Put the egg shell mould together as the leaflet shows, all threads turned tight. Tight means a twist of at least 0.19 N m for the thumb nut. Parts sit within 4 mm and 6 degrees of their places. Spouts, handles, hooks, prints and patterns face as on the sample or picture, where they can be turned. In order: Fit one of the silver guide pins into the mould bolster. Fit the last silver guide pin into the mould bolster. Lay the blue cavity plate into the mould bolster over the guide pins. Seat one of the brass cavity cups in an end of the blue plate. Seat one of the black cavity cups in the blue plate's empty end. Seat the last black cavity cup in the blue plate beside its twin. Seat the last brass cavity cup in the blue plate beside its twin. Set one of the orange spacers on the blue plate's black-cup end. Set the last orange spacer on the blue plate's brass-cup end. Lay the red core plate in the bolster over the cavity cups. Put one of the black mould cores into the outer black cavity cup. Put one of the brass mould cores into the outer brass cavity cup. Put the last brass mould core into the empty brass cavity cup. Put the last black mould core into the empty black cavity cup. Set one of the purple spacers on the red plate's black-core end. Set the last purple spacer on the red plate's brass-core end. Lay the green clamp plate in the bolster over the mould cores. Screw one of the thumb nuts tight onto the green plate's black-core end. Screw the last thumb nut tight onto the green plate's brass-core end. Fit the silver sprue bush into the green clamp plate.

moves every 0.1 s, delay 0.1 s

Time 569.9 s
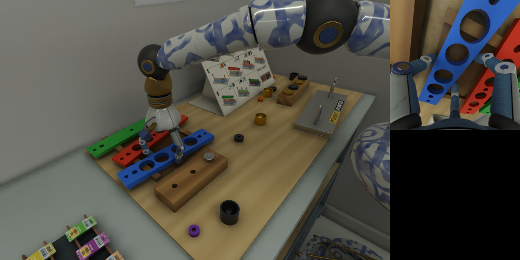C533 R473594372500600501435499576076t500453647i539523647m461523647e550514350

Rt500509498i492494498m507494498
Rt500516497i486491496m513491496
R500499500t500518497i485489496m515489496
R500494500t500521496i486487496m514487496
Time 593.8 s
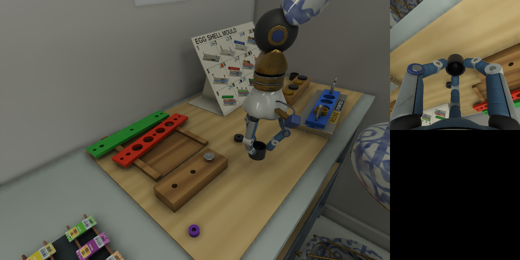C533 R533578357499600501403499522035t500474647i524514646m479513646e589459343

R520490531
R514493522
R509494515
R505496508
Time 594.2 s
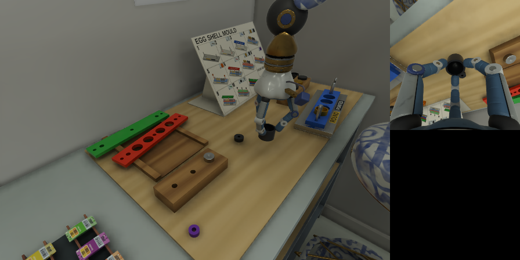C533 R541575369499600501403499522035t500474647i524514646m479513646e596456347

hold
hold
R500500500
Ri489495496
hold
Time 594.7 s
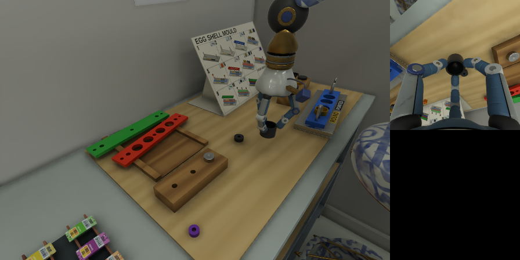C533 R542574371500600501403499522035t500474647i524514646m479513646e597456348

hold
B500497500
B500489500
B500478500
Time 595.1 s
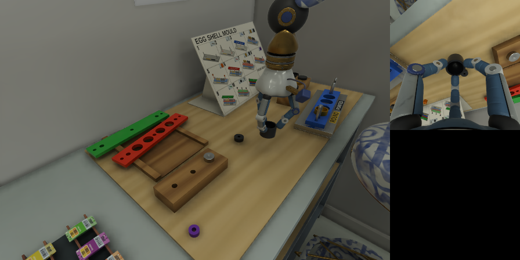C533 R542574371500600501403499522035t500475646i523514646m479512646e597456348

B500467500
B500458500
B499452500
B499449500
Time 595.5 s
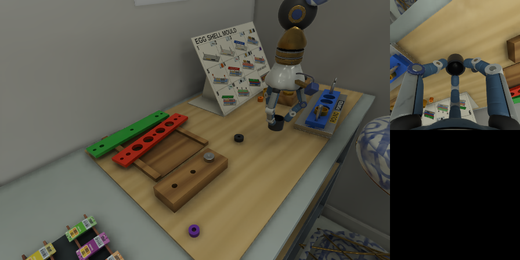C533 R552574381500600501403499522035t500475646i523514646m479512646e607456358

B500449500
B500451500
B499456500
B499464500
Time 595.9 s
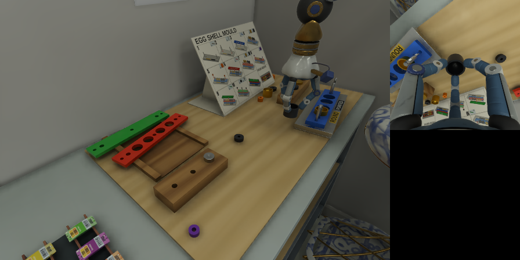C533 R568574397500600501403499522035t500475646i523514646m479512646e622456374

Rm511495496 B500473500
B500484500
hold
hold
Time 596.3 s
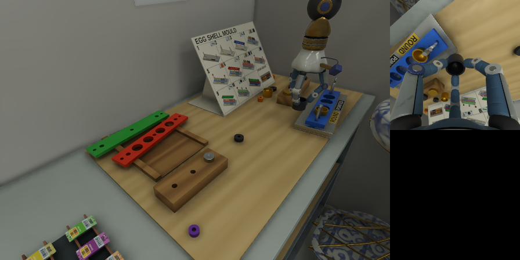C533 R577574406499600501403499522035t500475646i523514646m479513646e631456383

hold
hold
hold
hold
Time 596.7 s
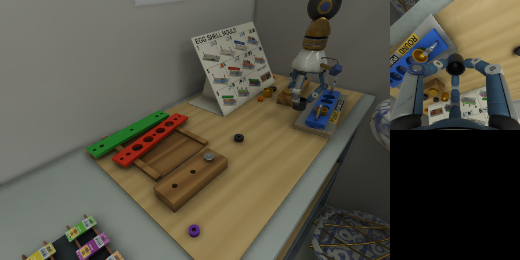C533 R577574405500600501403499522035t500475646i523514646m479513646e631456382

R503500503
R508500506
R514500511500499500500
R520501516500498500500
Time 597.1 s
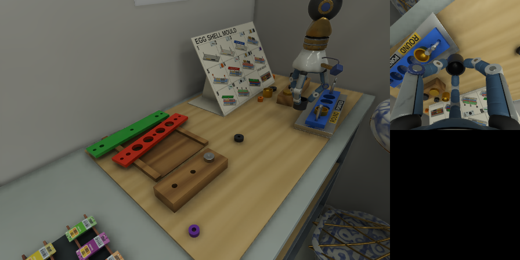C533 R579575407500600501402499522035t500475646i523514646m479513647e633455383

R527502522
R533502527500498500500
R536502529500497500500
R536502530
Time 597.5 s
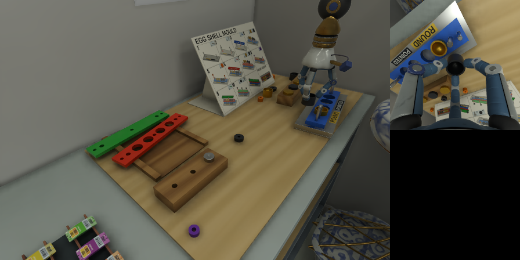C533 R592576417499600501402499519035t500475646i523514646m479513647e639453387

R537502530500498499500
R537503530500497499500
R536503529
R534502527500498500500
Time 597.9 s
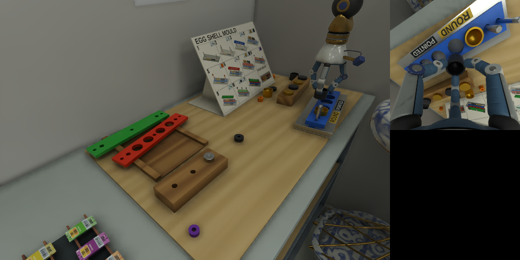C533 R609577431499600500401499515035t500475646i523514646m479513647e644453392

R529501524
R523501519500499499500
R515501513500499499500
R509501507
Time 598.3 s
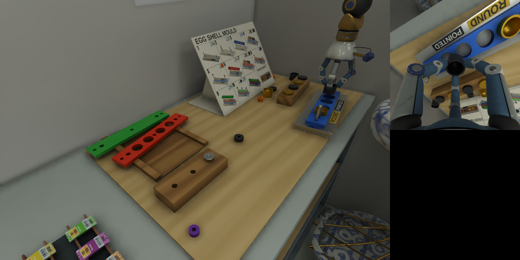C533 R620578439499600500401499513035t500475646i523514646m479513647e647453395

R504500503
Rt500509496i489496496
R500499500
hold
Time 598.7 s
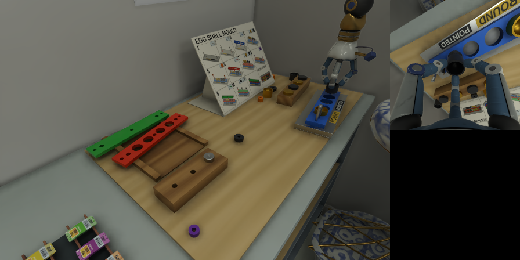C533 R623579441500600500401500513035t500475646i523514646m479513647e647453396

hold
hold
hold
R501500500502500501500
R501501499503500502500
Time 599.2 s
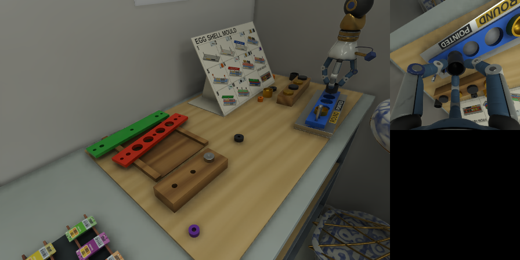C533 R623579441500600500401500513035t500476646i523515646m478513647e647453396

R502503498505500504500t500507497i490494496m512495495
R502506499507500506500
R501509499507500506500
R501510498505500504500
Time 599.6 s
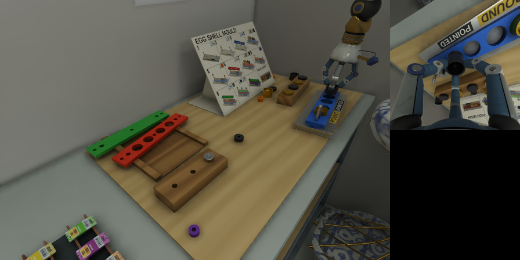C533 R623581441493599509401492512035t500475646i523515646m479514647e649452395

R501510499
R500509500
R500509500
R500508500
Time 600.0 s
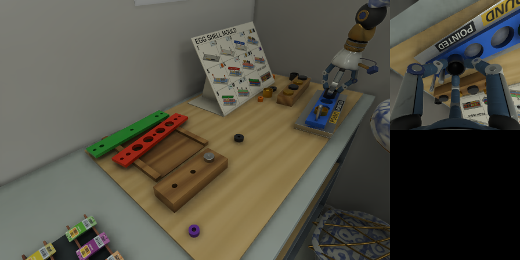C533 R623586441491599512401489512035t500475646i523515646m479514647e648454398

R500504500
hold
hold
Rt500504499i494497498m506497498
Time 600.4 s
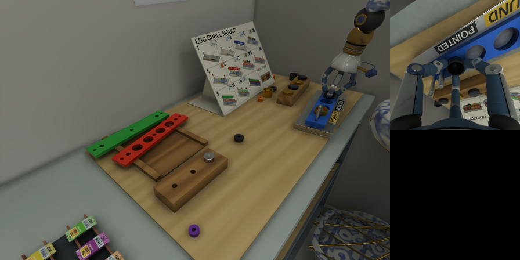C533 R623587441491599512401489512035t500476646i523515646m479514647e647454399

Rt500499500i499500500m500499500
Ri501500500m499500500
Rt500498500i502501500m499501500
Rt500498500i502501500m499501500
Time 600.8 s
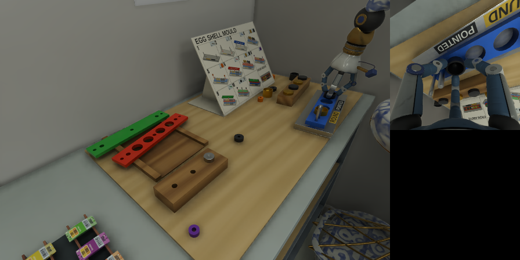C533 R623587441491599512401489512038t500474646i524516646m477514647e647454399

Rt500498500i502501500m498501500
Ri501500500
Rt500499500i500499500m498501500
R500498500t500498500i500499500m498501499
R500493500
R500484500t500498501i501500500m498500500
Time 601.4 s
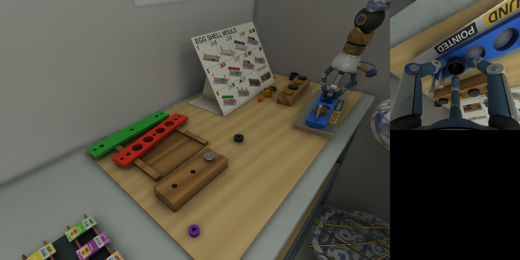C533 R623587441490599512401489512043t500472646i526516646m475516647e648454399

R500475500
R503472504
R506474513
R510484526499500499500
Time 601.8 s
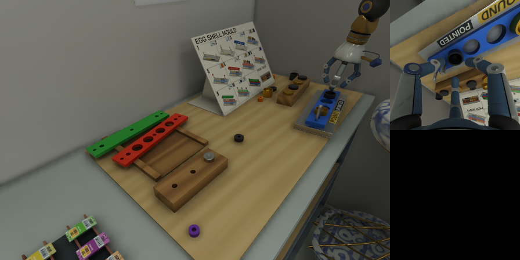C533 R624577441490599512401489512046t500470647i527516646m473516647e653451391

R515497539498501498500
R515505548497501498500
R509509551497501498500
R501510551498501498500
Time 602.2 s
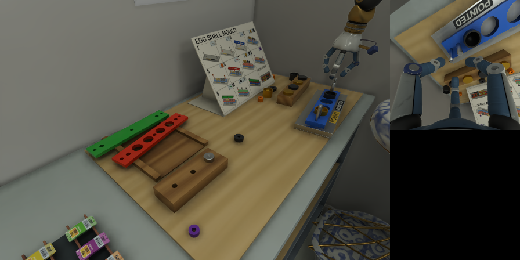C533 R630574457492599509401491513046t500470647i527516646m473516647e652453399

R493509551499501498500e480523537
R487509551499501498500
R482509550499501498500
R481509549499501498500
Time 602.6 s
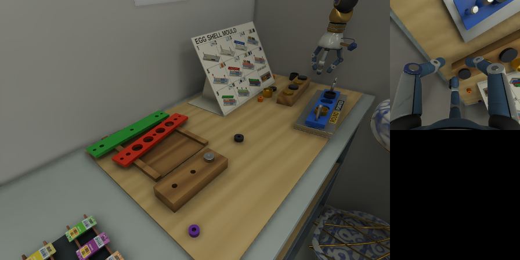C533 R628578480496600505401495515046t500470647i527516646m473516647e644464416

R481509549499501498500
R482508545499501499500
R484507538499501499500
R487505529
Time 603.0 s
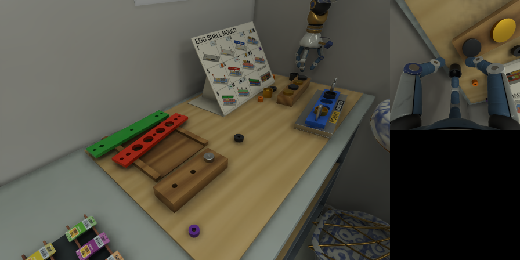C533 R621582501499600501401499517046t500470647i527516646m473516647e638480431

R491504519
R496502510500500500500
hold
hold
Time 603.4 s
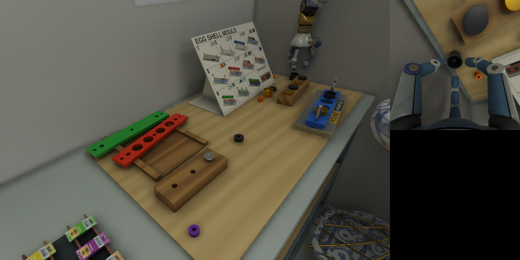C533 R617584510500600500401500517046t500470647i527516646m473516647e636489438

hold
hold
hold
R499503501t500496500i504502500m497502500
R499507501
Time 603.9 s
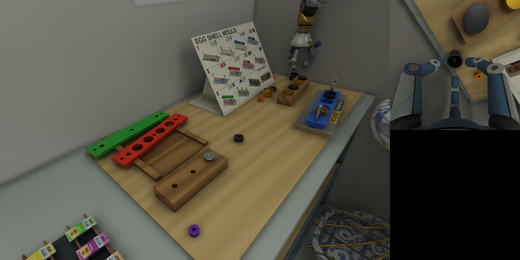C533 R617584510500600500401500517046t500469647i527516646m473516647e636490438

R499512502i503501500m497501500
R500516502501501500500
R500517501t500499500
R500514500
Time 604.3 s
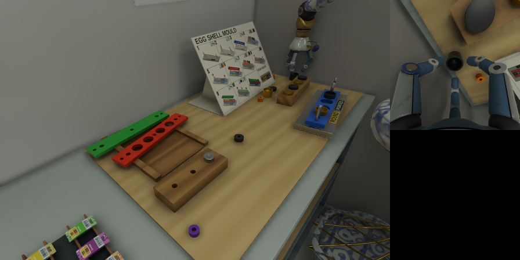C533 R617589511500600501402500518053t500466647i530517646m470517647e635492439

R500511500
R500507500
hold
hold
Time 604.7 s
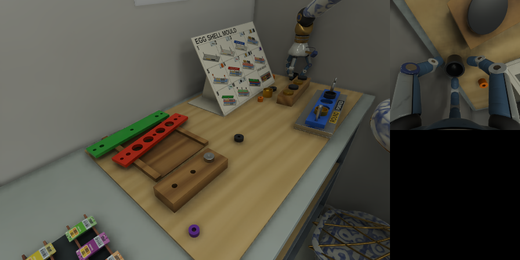C533 R616594511500600501402500518054t500465647i530517646m470517647e635495440

hold
R500500500
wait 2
Rt500503500i498499500m503498500
Rt500505500i496498500m505497500
Rt500505500m505497500
Rt500505500i496498500m505497500
Rt500505500i496498500m505497500
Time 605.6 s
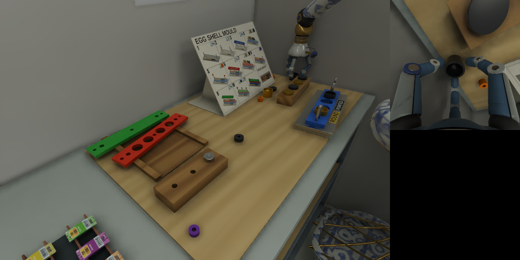C533 R616594511500600501402500518044t500470647i527516646m474515647e635495440

Rt500505500i496498500m505497500
Rt500500499i496498500m505497500
Rt500502499i499500500m502499499
Rt500505498i495497498m506497497
Rt500509497i491495496m509495495
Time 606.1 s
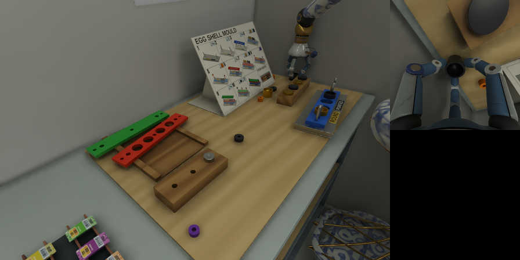C533 R616594511500600501402500518037t500473646i524514646m478512647e635495440

R500499500t500510497i489493495m512493495
R500495500
R500488499
R500478496
R499470490500499500500
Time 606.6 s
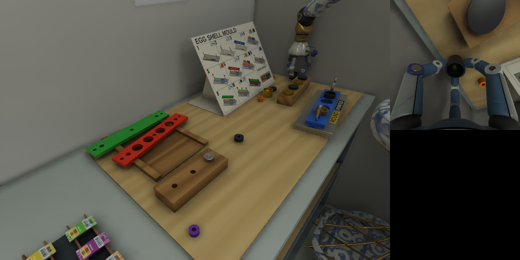C533 R616592511500600501402500518035t500474646i523513646m479512646e635494440

R496469477
R493473464
R491483454499499500500
R491493450
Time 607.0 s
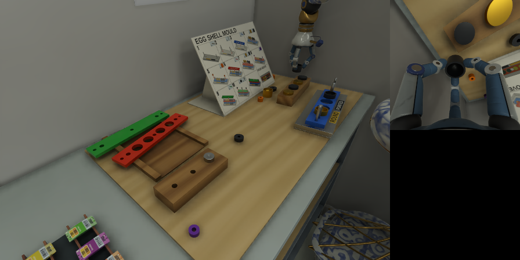C533 R614579499500600502401499517035t500474646i523513646m479512647e635477427

R493498448499499500500
R496499448e499476468
R499499448500499499500
R501499448
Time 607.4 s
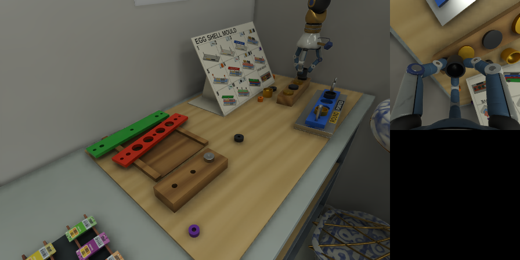C533 R611578476499600501401499515035t500474646i523513646m479512647e635465413

R504499448499499500500
R506499448
R507499448499499500500
R507499450
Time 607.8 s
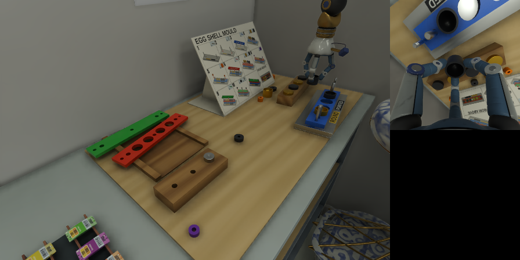C533 R612578455499600502401499514035t500474646i523513646m479512647e639458403

R506499457499499499500
R505499465m510493496
R503500476
R502499486
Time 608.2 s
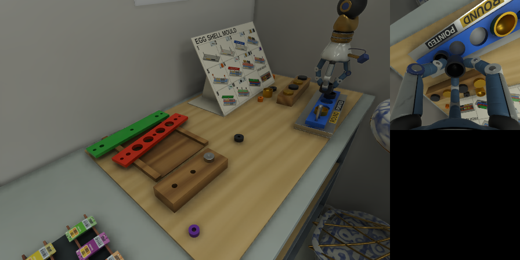C533 R615578435500600502401500513035t500474646i523513646m479512647e644453391

R501499494
hold
hold
hold
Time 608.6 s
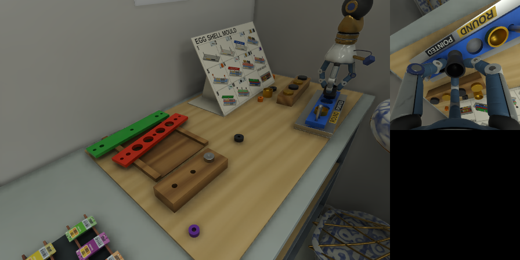C533 R615578432500600501401500513035t500474646i523513646m479512647e645452390

hold
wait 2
R500504500
R501510500
R500514500
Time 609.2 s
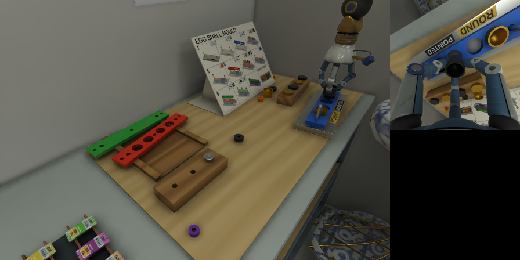C533 R615579432500600501401500513035t500474646i523513646m479512647e644453391

R500516500500500499500
R501514500
R501511500
R501508500
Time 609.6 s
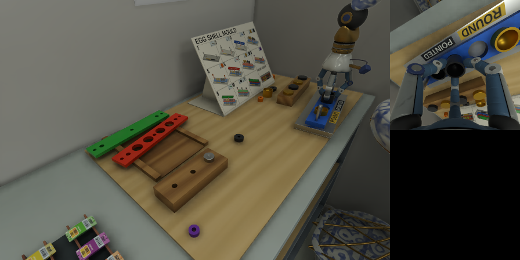C533 R615587432501600501401501513035t500474646i523513646m479512647e639456396

R500507500
R500504500
R500501500
hold
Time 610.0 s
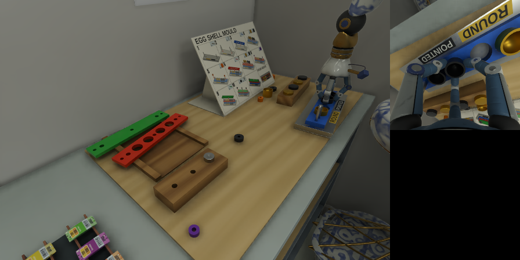C533 R615589432501600501401501513035t500474646i523513646m479512647e638457397

hold
Rt500505499i495497498m505496498
Rt500501500i499500500m501500500
Rt500499500i501501500m499501500
Rt500499499i501501500m498501500
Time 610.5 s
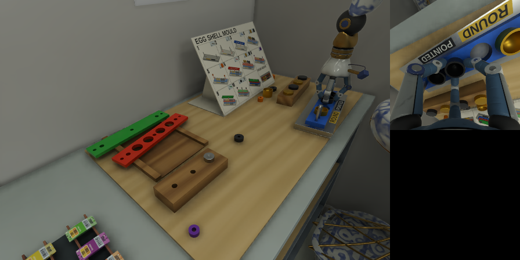C533 R615589432501600501401501513036t500473647i524514646m479512647e638457397

Rt500498500i502501500m498501500
Rt500497500i502501500m497501500
hold
Ri500500499
Ri499499500
hold
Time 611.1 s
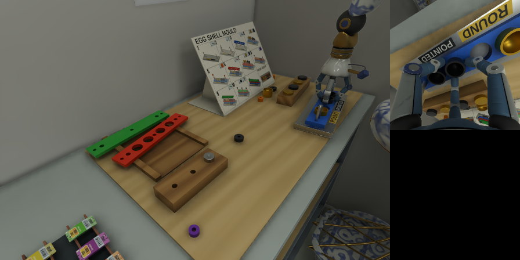C533 R615589432501600501401501513043t500469647i526515646m475514647e638457397

R500498500
R500493500
R498487502m498502500
R495481505500501500500
R485483513500502500500i501501500
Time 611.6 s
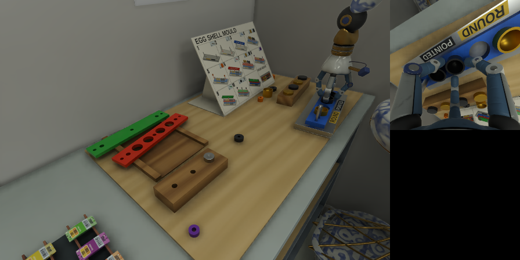C533 R615586433501600501401501513043t500469647i526514646m475514647e639455396

R472493523500503500500
R464501529499503500500
R461503531500503501500
R461502531501504501500
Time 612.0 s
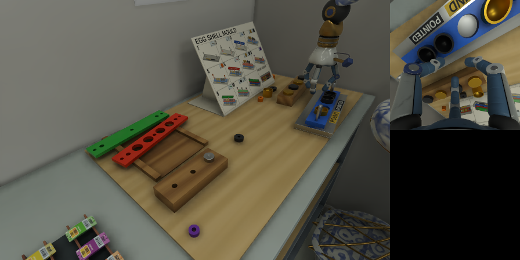C533 R602582444501600500401501517046t500469647i527515647m473516647e632460401

R460502531500504501500
R460502531500503501500
R462502530501503501500e476524514
R466502527501503501500e478524512
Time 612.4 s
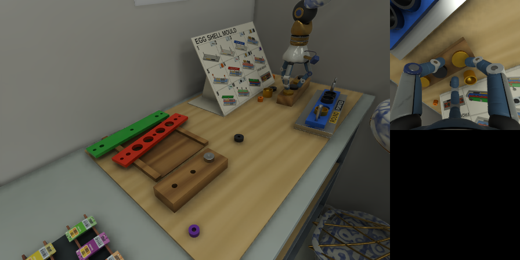C533 R587583456501600500402501522046t500469647i527515647m473516647e624468407

R470502523500503501500
R478501517
R487501511501501501500
R493500505
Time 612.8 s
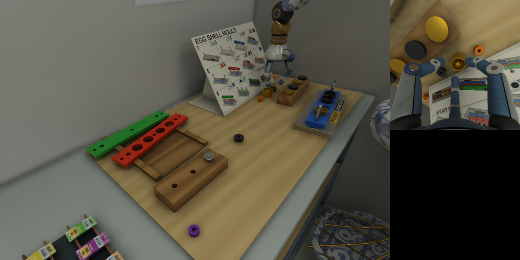C533 R573584467500600500403501526046t500469647i527515647m473516647e615479413

hold
hold
R500500500
hold
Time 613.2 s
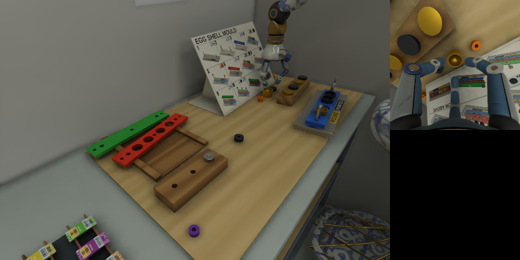C533 R572584468500600501404500526046t500469647i527515647m473516647e615479413

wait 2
R500503500t500496500i504502500m497502500
R500506501
R500512501
R500517500i501501500
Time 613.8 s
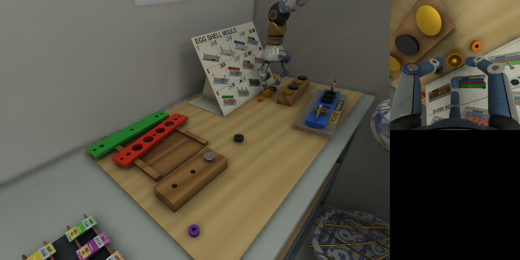C533 R572585468500600501404500526051t500466647i529517647m471517647e615480413

R500517500
R500514500
R500510500
R500507500
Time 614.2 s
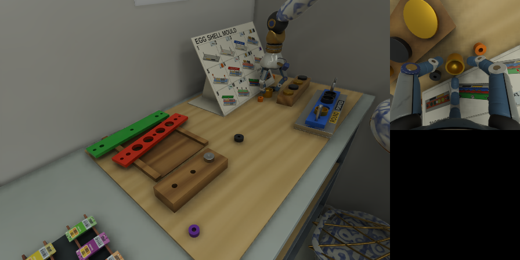C533 R572592468500600500403500526053t500465647i530517647m470517647e613483415

hold
hold
hold
hold
hold
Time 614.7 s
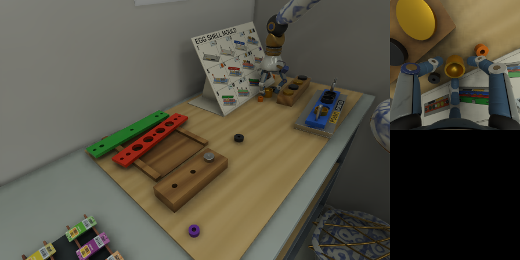C533 R572594468500600501403500526053t500465647i530517647m470518647e613484416

Rt500506500i496497500m505497500
hold
Rt500506500i496497500m505497500
Rt500506500i496498500m505497500
Rt500506500i495498500m505497500
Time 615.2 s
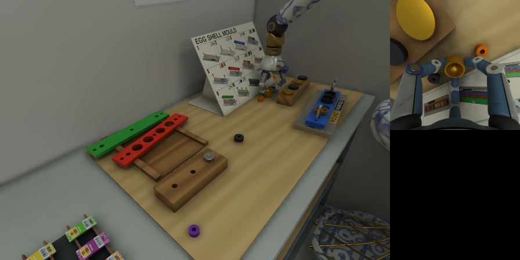C533 R572594468500600501403500526041t500472647i526514647m476514647e613484416

Rt500501500i495498500m505497500
Rt500502499i499499499m502498499
Rt500506498i495496498m507496497
Rt500510496i491494496m511494495
